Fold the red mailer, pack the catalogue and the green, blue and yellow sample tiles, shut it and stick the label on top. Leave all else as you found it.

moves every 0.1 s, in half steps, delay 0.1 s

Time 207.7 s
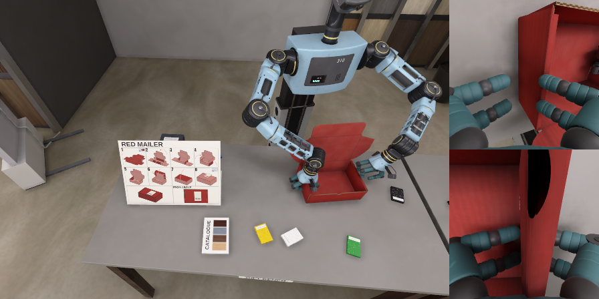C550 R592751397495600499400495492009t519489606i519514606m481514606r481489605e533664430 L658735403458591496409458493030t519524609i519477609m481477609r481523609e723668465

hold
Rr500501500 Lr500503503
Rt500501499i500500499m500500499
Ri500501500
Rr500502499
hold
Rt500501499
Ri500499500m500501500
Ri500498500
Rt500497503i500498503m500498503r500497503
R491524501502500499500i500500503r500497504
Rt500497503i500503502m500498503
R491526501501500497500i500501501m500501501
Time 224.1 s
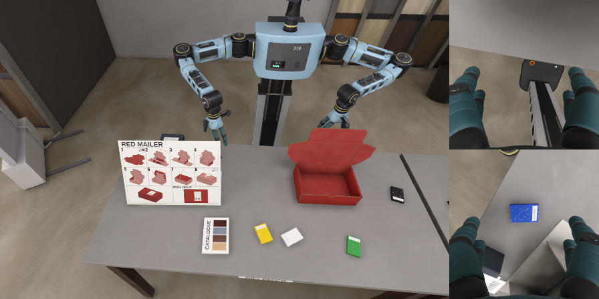C550 R491717450501600500553500415112t519434631i519566631m481566631r481434631e456648516 L634717457500600500400500493112t519566631i519434631m481434631r481566631e700651495

hold
hold
hold
hold
hold
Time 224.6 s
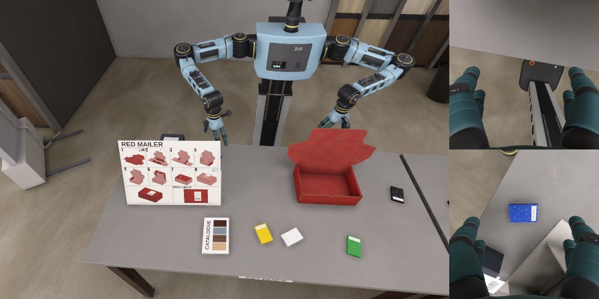C550 R490717450501600500553500415112t519434631i519566631m481566631r481434631e456648516 L634717457500600500400500492112t519566631i519434631m481434631r481566631e700651495

R494534499t500510500i500489500m500489500r500510500
R486570500t500508502i500487504m500488504r500512504
R481598501t500502500i500496500m500497500r500503500
R481606501t500502499i500498499m500498499r500502499
R488604501498498501500t500501499m500501498r500499498
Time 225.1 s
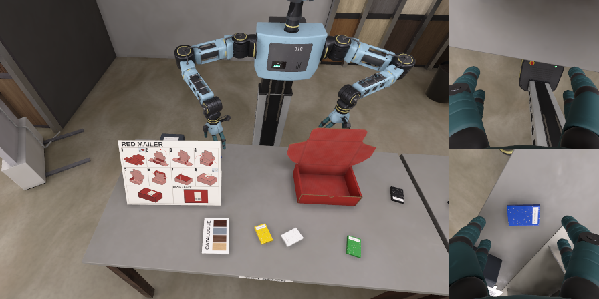C550 R489726449501600501553500415100t519441633i519557633m481557633r481442633e456650515 L634717457500600500400500492112t519566631i519434631m481434631r481566631e700651495

R494596502t500502499i500498499m500499499r500501499
R498578501t500504501i500493501m500494501r500506501
R499556503498500501500t500518502i500473502m500473502r500527502
R501532502t500505501i500492501m500493501r500507501
Rt500513500i500481500m500480500r500520500
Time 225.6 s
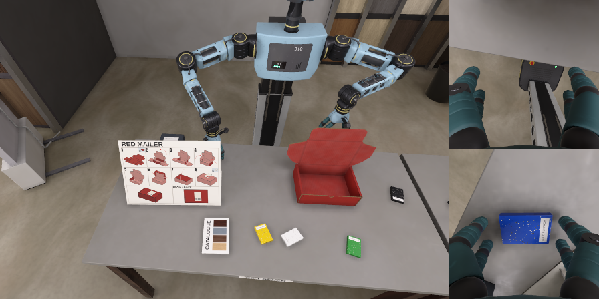C550 R487745449500600500554500416085t519448633i519549633m481550633r481449633e458656511 L634717457500600500400500492112t519566631i519434631m481434631r481566631e700651495

Rt500491498i500515497m500513497r500488497
Ri500518497m500515497r500486497
Rt500490498i500520496m500518496r500484496
Rt500496499i500507499m500507499r500494499
Rt500511500i500488500m500488500r500512500
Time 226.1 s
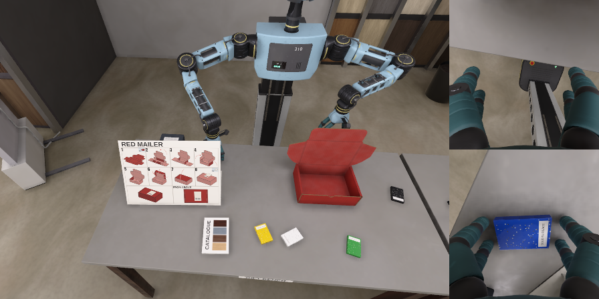C550 R487747449500600500554500416096t519445631i519557631m481556631r481444631e459656510 L634717457500600500400500492112t519566631i519434631m481434631r481566631e700651495

Rm500486501
Rt500512500i500487500m500487500r500513500
Rt500504500i500489500m500489500r500510500
Rt500508500i500488500m500488500r500512500
Rt500520497i500471496m500470496r500529496
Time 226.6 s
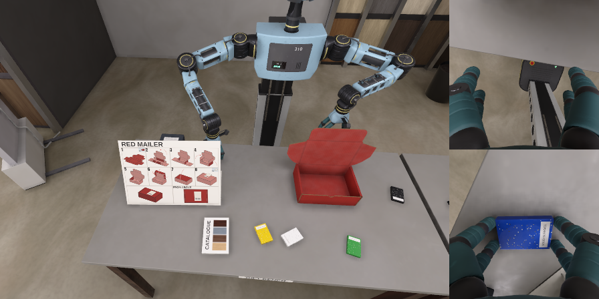C550 R487747449500600500554500416072t519456631i519544631m481544631r481456631e459656510 L634717457500600500400500492112t519566631i519434631m481434631r481566631e700651495

Rt500532493i500455488m500454488r500546487
Rt500533492i500452486m500451485r500548485
Rt500531494m500452486r500546486
Rt500528494i500456488m500455488r500542488
Rt500526496i500458490m500458490r500539490
Rt500525496i500460491m500460491r500538491
R501484502t500524497i500461492m500461492r500536492
R501460502i500462492m500462492
R500426500t500523496
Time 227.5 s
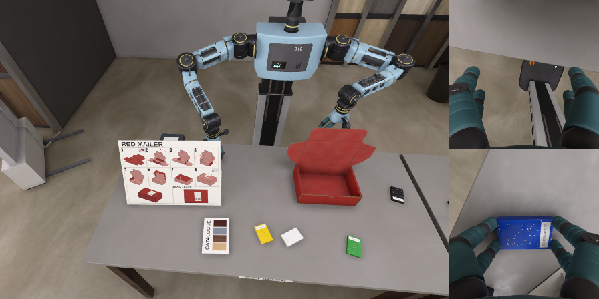C550 R488746449500600500554500416068t519459631i519543631m481544631r481459631e459656511 L634717457500600500400500492112t519566631i519434631m481434631r481566631e700651495

R499398503t500524496m500461491
R503384505e489466522
R513382508500498500500e491464518
R534400518502490499500
R562430533502478499500
